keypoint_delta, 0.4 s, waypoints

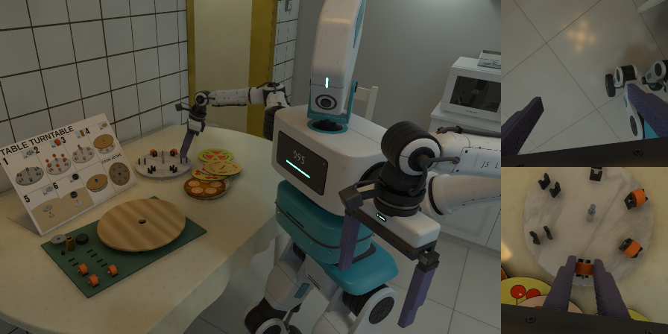R -256 755 1535, -34 94 -5, -16 0 99, 27. L 227 478 490, 0 100 0, -50 0 87, 128. Base. Camera 820, 2 47 88, 100 -5 0

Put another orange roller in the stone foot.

R501521500498500509500500492 B500500500
